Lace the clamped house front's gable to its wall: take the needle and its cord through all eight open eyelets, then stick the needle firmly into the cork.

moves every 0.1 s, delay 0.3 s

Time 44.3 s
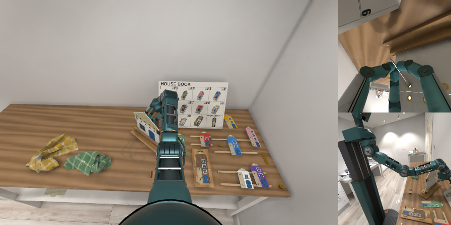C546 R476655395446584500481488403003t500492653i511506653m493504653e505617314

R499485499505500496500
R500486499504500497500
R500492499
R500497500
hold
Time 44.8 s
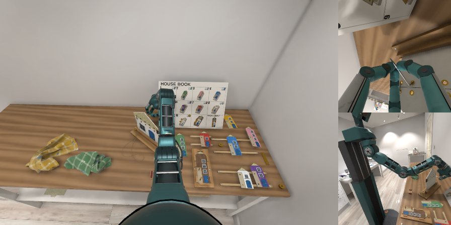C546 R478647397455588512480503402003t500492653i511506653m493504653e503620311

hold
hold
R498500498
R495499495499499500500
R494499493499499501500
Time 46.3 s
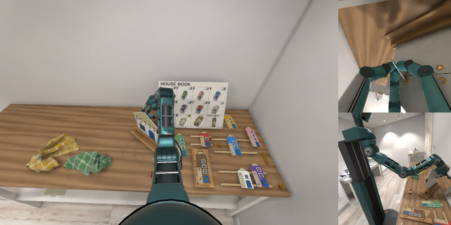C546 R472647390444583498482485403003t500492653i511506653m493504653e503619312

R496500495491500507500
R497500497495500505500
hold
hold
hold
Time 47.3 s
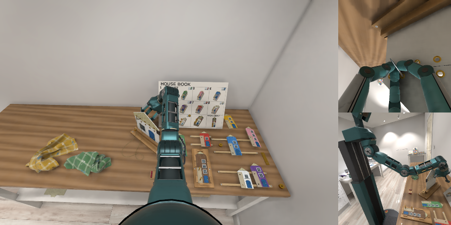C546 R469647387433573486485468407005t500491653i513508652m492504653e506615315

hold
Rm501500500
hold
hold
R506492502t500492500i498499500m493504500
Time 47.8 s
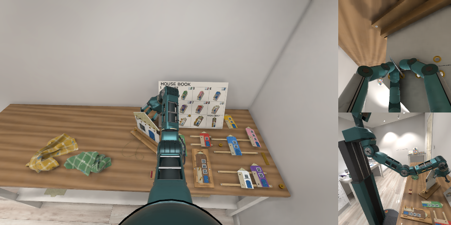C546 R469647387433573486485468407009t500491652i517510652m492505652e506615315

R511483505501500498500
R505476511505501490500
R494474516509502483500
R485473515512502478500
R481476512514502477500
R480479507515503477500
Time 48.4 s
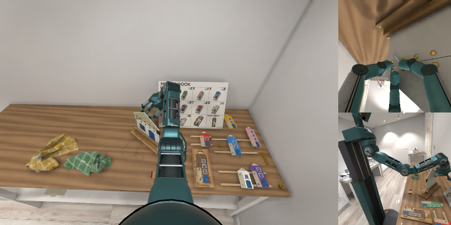C546 R472640391440579490481474405017t500484652i515509652m486508652e502611318

R480482503515503477500
R480486498515503477500
R480489494515503477500
R480492491515504478500
R481496488515504478500
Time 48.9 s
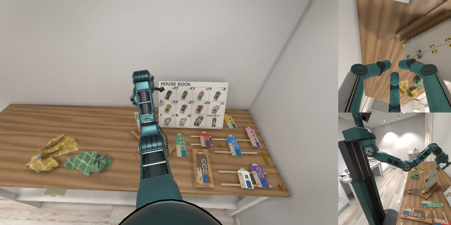C546 R463629396478596516473510404018t500483652i515509652m485509652e484611315

R484499484516503477500
R487502482516503477500
R490505480515503478500
R492509479515503478500
R496513478516502477500
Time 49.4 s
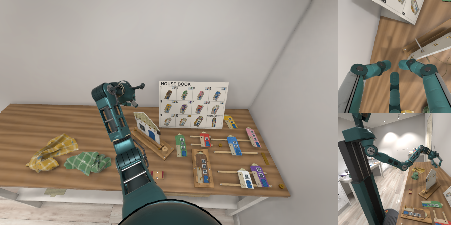C546 R455626390519588544479547414018t500483652i515509652m485509652e469619301

R500516477516501477500
R506519478515501478500
R510520480514500480500
R511518484512499483500
R510515488509499487500
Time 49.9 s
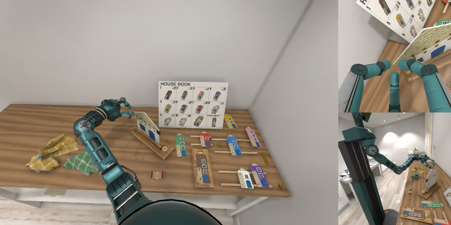C546 R453631379551557565502574433018t500483652i515509652m485509652e469632283

R506508494
R502503498501500498500
hold
hold
R504503503501500500500
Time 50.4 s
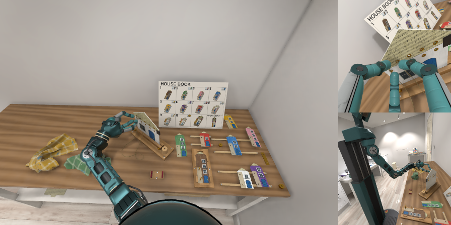C546 R458638373560533573520582446018t500483652i515509652m485509652e474638276

R507506506502500499500
R508508508502500499500
R507508508
R507507508
R506505507
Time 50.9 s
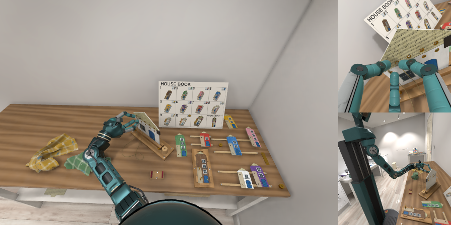C546 R459639374561531573522582447018t500483652i515509652m485509652e475638277

R503503504
hold
hold
Rt500505501i496497500m504497500
hold
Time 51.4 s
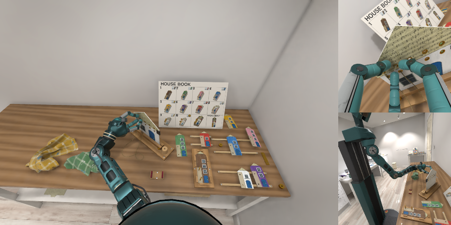C546 R462642378561530573522583448018t500483652i515509652m485509652e476638278

Rt500506500i496497500m504497500
Rt500505499i495497499m505497499
Ri494497499m506497499
Rt500502500
Ri496498499
Rt500502500i494496497m504498498
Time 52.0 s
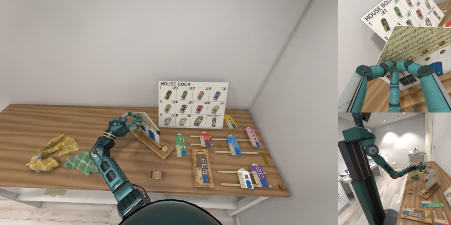C546 R462642378561530573522583448005t500490652i510506652m491505652e476638278

Rt500503499i492495495m506497497
Rt500504499i491495495m507496497
Rt500505498i491495494m508495496
Rt500506497i491495494m508495495
R500500499t500507496
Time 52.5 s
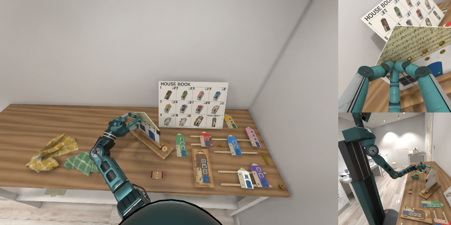C546 R462642378561531573522583448001t500491653i507504652m493504652e476638278

R495501493
R488501486
R480495478
R475488470
R471479462500499501500
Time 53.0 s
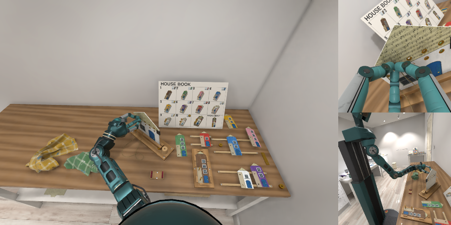C546 R461643376561531573522583448000t500491653i507504652m494503652e475638276

R469471456500498502500
R470465453500497502500
R472461452501496501500
R473459452502495501500
R473458453502495502500
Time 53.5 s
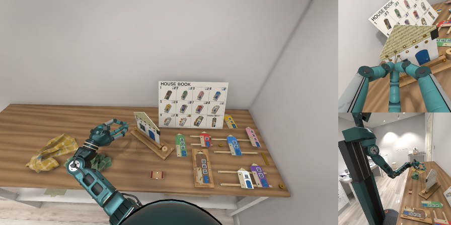C546 R446632357558532575521583449000t500491653i507504652m494503652e471639268

R472458453502495502500
R472458453502495501500
R473458452503496501500
R473459452503496502500
R472459452502495502500
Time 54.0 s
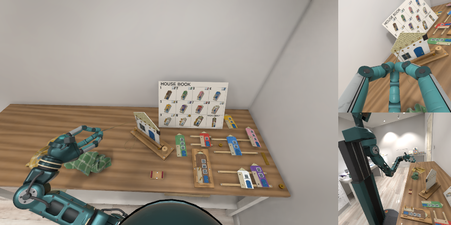C546 R431610331549531581524585453000t500491653i507504652m494503652e462637258

R472459453502495502500
R473459453502495502500
R473459453502495501500
R473458452502495501500
R473459452502495502500
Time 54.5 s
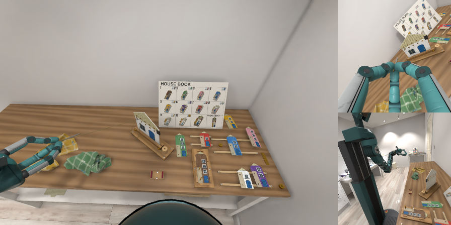C546 R416588305540529587524588459000t500491653i507504652m494503652e447627245

R473459453502494502500
R472459453502494502500
R473459453502495502500
R474461455502495502500
R477465460502495502500
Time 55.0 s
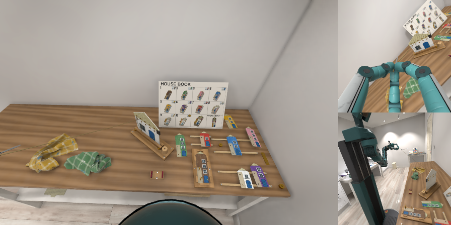C546 R402568282532527591526590464000t500491653i507504652m494503652e436613232

R481470466502496501500
R485477474501497501500
R489483481500497501500
R494491490
hold
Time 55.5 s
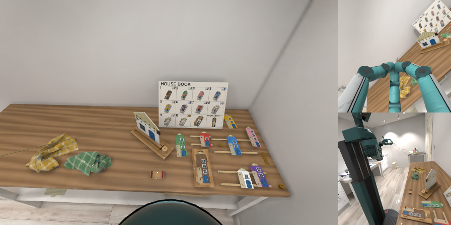C546 R388547257523524594526592470000t500491653i507504652m494503652e429587216

hold
hold
R505508507501501499500
R511516516501502499500
R516525525501503498500
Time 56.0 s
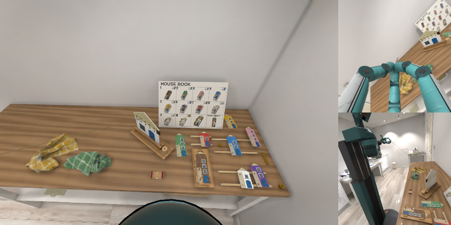C546 R386543253520525595526592470000t500491653i507504652m494503652e428583214

R520531531501504498500
R524538537501505497500
R526541541501505497500
R528543542501506496500
R528543542502506496500
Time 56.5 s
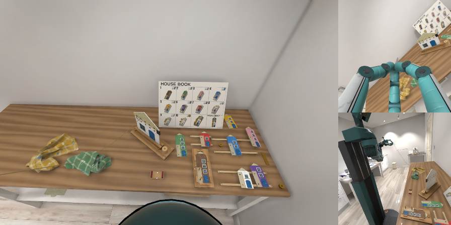C546 R394555265526523594527592471000t500491653i507504652m494503652e433603223

R528544542502506497500
R528544542501505497500
R528544542501505497500
R528544542501506497500
R528543542501506497500
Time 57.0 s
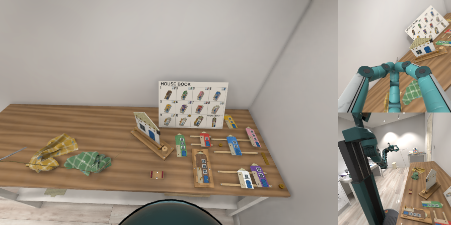C546 R409579288536518591530591470000t500491653i507504652m494503652e447626239

R528544543501505496500
R527544542501505496500
R528544542501505497500
R528543542501505497500
R528544542501505497500
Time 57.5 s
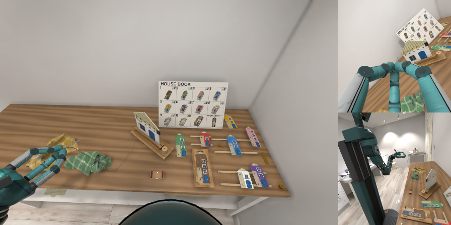C546 R424602311546513588533589469000t500491653i507504652m494503652e465639251

R527544542501505497500
R527543542501505497500
R527542541501505497500
R526540539501505497500
R524533535500504498500
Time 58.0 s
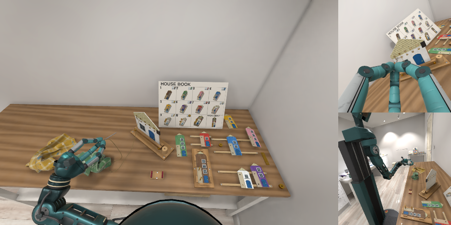C546 R439626334555508583535588468000t500491653i507504652m494503652e476643258

R521524530500502499500
R517515523
R513508516500500500500
R508504508
hold
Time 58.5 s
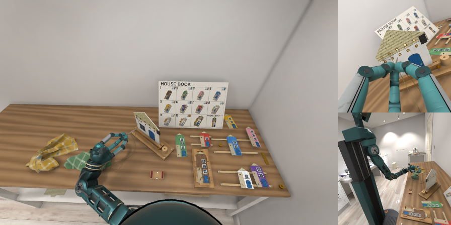C546 R451643352561505579536587467000t500491653i507504652m494503652e477643265

R500500500
hold
hold
R502500502
R505502505
R507503507
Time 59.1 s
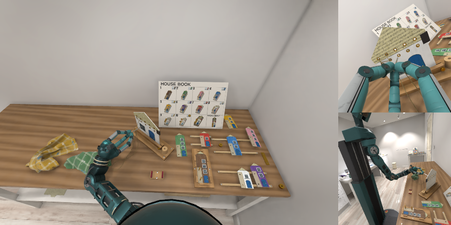C546 R455645356561505579536587467000t500491653i507504652m494503652e478643267

R508503508499501500500
R508503509
R506504510500500500500
R506505509
R507503509
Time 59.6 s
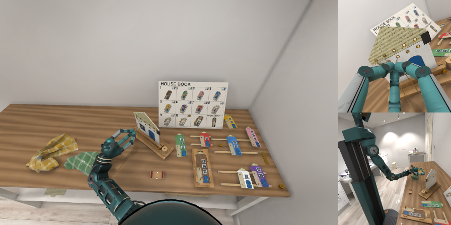C546 R459646360562505578536587466000t500491653i507504652m494503652e479642268

R508501510497500502500
R509498511493500506500
R510497511490500508500
R510497511489500509500
R508498509488501509500
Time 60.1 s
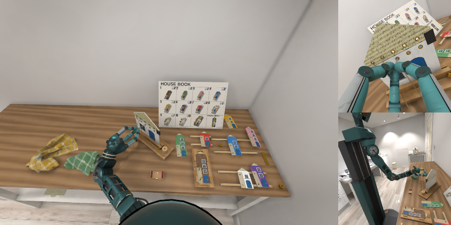C546 R463648365562511578533586462000t500491653i507504652m494503652e480642270

R506499508488501509500
R506499507489501509500
R506499507489501509500
R505500506489500509500
R505500506490500508500
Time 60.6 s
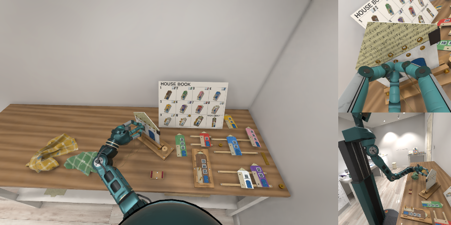C546 R467648370559538572518580443000t500491653i507504652m494503652e482643271

R504500504493500505500
R501500502t500501500i497498499m501500499
R500500501499500501500i495497499
Ri494497498m502499498
Rt500502498i493496497m504498497
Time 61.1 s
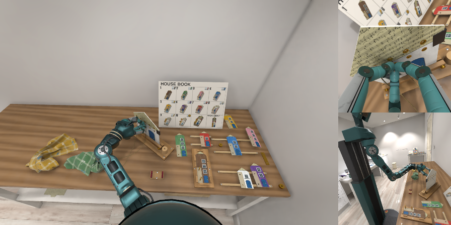C546 R468648372554554565509573432000t500491653i507504652m494504652e482642274

Ri496498498m500500501
Rt500495499i506504500m494504501
Rt500491499i511506500m490506501
R497497496t500490499i512507500m490506500
R492491490500501500500t500494500i506504500m495503500
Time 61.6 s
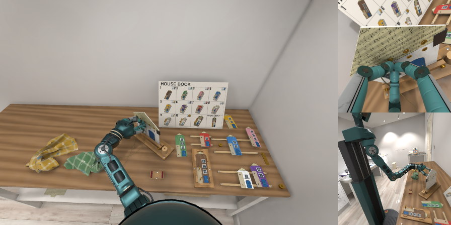C546 R468648373553554565509573432003t500489653i507504652m492505652e482641274

R490479487498502504500t500499500i501501500m499500500
R490466487495502509500
R494456492492503515500t500502500i498499500
R500452498489503519500
R507455505487502522500
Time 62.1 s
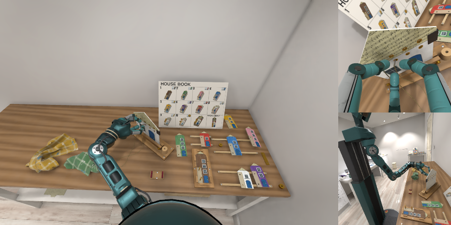C546 R465640368551560562503571429021t500481652i516509652m484509652e479640275

R513463511486501523500
R517471516486500523500
R519479519487498522500
R521488520487498522500
R522496521486498523500
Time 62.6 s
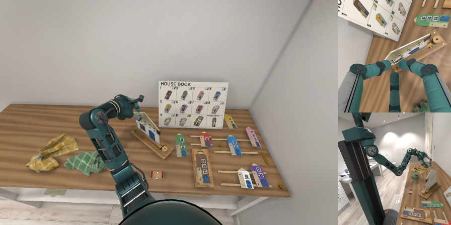C546 R468619370523587543477548415019t500483652i515509652m484509652e474627295

R521503521486497523500
R521510520487497522500
R519518518487497522500
R516524515487497523500
R513530512487497524500
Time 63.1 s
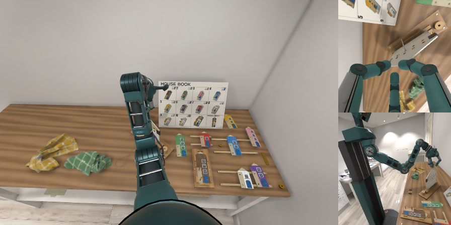C546 R478618381483597519468513406019t500483652i515509652m484509652e491616313

R510536509488498524500
R505542504489498523500
R501545499490498522500
R498541497491499519500
R496535495493500515500
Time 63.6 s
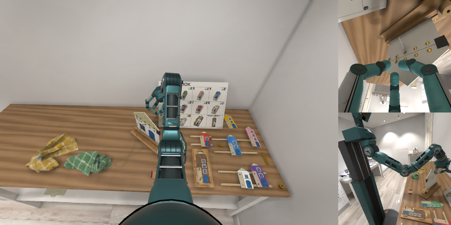C546 R483635386444582494476477406019t500483652i515509652m484509652e509615315

R496522496496500509500
R498510498
hold
hold
Ri502501500m502499500
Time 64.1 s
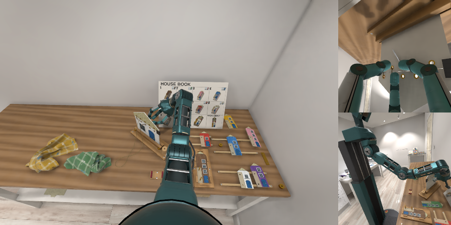C546 R482648384427566485484462409019t500483652i515509652m484509652e514618312

Rt500505501m504497500
hold
R500500500t500505501m504497500
Rt500506500m504497500
Rm504497500
hold
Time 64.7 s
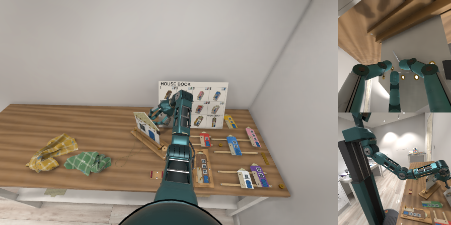C546 R482649384427567485484462409015t500487653i517510652m488507652e513618312

hold
hold
hold
R497504500500503501500
R494509499500504501500
R491511498500504500500
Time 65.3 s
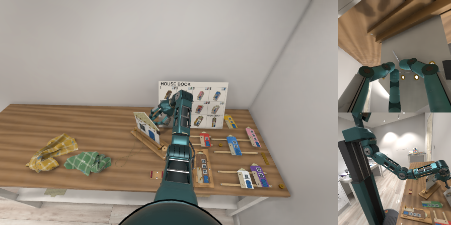C546 R482649384427567485484462409008t500492653i517510652m492505653e514618312

R490510498
R492510497500501500500
R494508497
R497505498
R499501499
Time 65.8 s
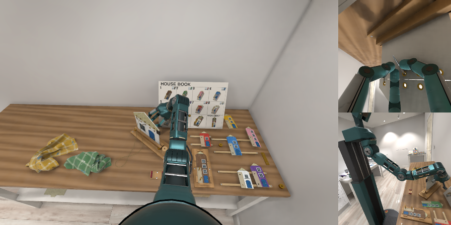C546 R478654383426566489479462410008t500492653i517510652m492505653e511622309

hold
hold
Ri496498501
hold
Ri496497500
Ri494496498
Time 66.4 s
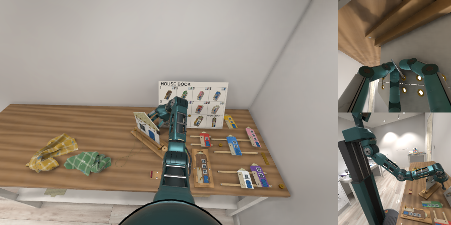C546 R477655382426566489479462410008t500492653i516509652m492505653e511623308

Ri493496498
Ri493496497
Rt500500499i493496496m502499499
Ri492496496
Rt500501498m504498499
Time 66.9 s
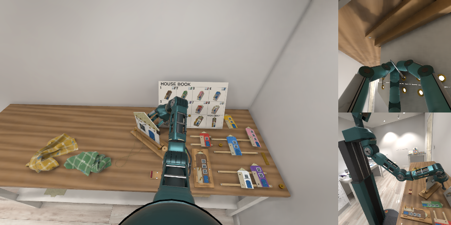C546 R477655382426566489479462410004t500491653i511506653m492505653e511623308

hold
Rt500503499m505497499
hold
R500500501
R503501503504499497500
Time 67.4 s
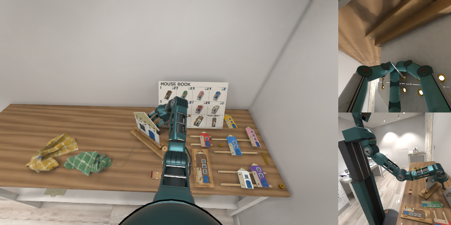C546 R477655382426566489479462410003t500491652i510506652m493504653e511623308

R506501506508498494500
R507501508510498492500
R508501510511498492500
R508500511511497492500
R508499511511496492500
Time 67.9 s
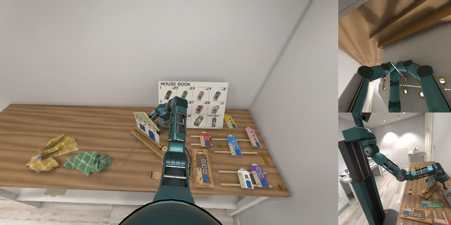C546 R479655385431572494479472406003t500491652i510506652m493504654e510624308

R508496512509497493500
R508494511507499494500
R505489506506500495500
R502485502505500496500
R500485499504500496500
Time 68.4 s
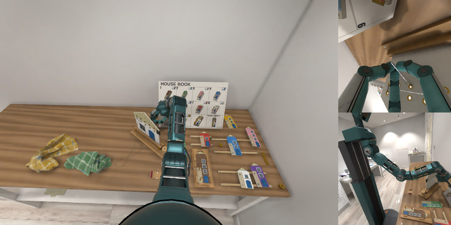C546 R484654391441581505481492402003t500491652i510506652m493504654e510624308

R499486499504500497500
R499492499
R500497500
R500500500500500500500
hold
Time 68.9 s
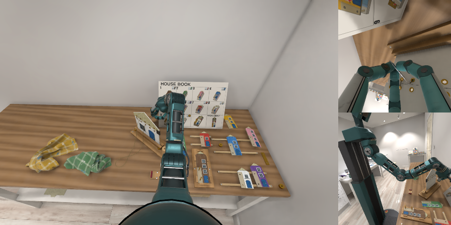C546 R484647392446584511481501402003t500491652i510506652m493504654e509624307

hold
hold
hold
R498500498498499502500
R496500496496498504500
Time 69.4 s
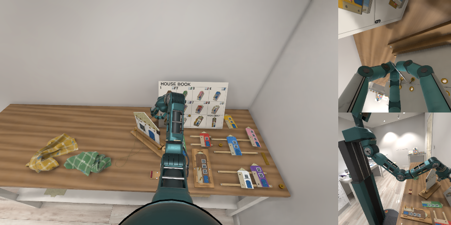C546 R484647392446584511481501402003t500491652i510506652m493504654e509624307

R495499495496498503500
R495499494498499502500
R495498494
R495499494499500501500
R494501494495500504500
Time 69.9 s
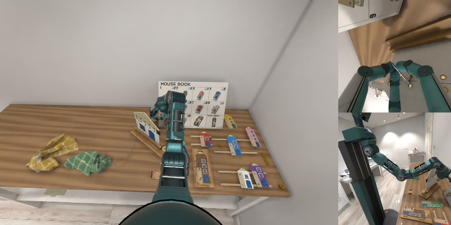C546 R482647389443582506483496401003t500491652i510506652m493504654e509624307

R494503493492500507500
R495503494490500508500
R495503494489500509500
R495502493489500509500
R495501494490500509500
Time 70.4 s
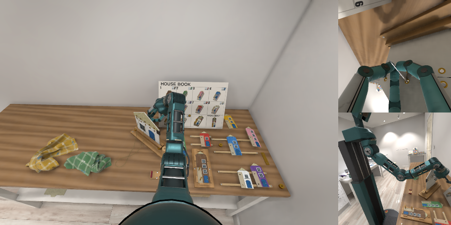C546 R479648386436577498484484403003t500491652i510506652m493504654e509623308

R495501494491500509500
R496500495491500508500
R498500497
R499500499498500501500
hold
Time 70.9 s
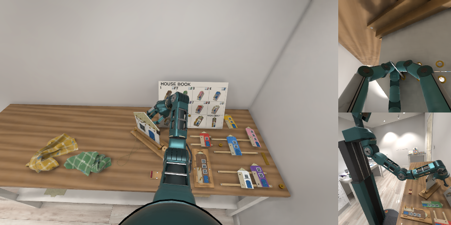C546 R476648382424563485488464407003t500491652i510506652m493504654e512620311

hold
hold
Rt500501500i504502499m498501499
Ri504502500m496502500
hold
Ri504502499m499500499
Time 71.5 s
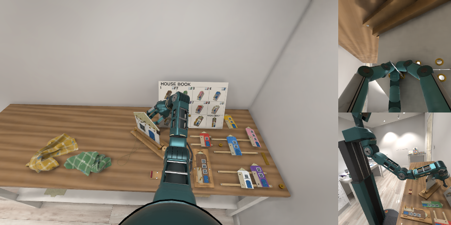C546 R476648382424562484489462408003t500491652i510506652m493504654e512620311

Ri504503500m502499499
Rt500499500
Ri502501501m502499500
hold
hold
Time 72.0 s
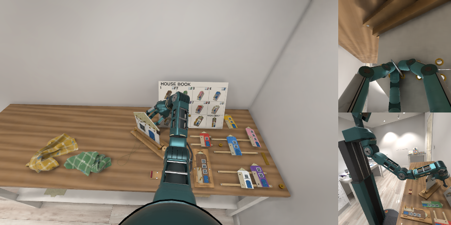C546 R476648382424562484489462408008t500492652i516509651m491505653e512620311

R508493501t500492500i497498500m494504499
R514486504501500498500
R515478508505502491500t500493500i498499500
R511473510509503484500
R505472508511504479500m499501501
R500472505512504477500
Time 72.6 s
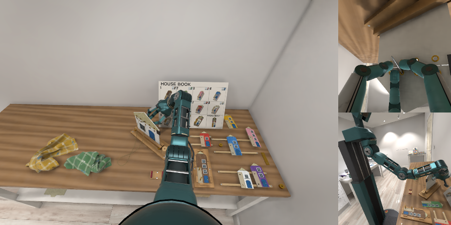C546 R480644383425565485487464408015t500485652i515509652m487507652e513618313

R496472501513504477500
R494473498514505478500
R492476494514505478500
R490478492513505477500
R488480489513505477500
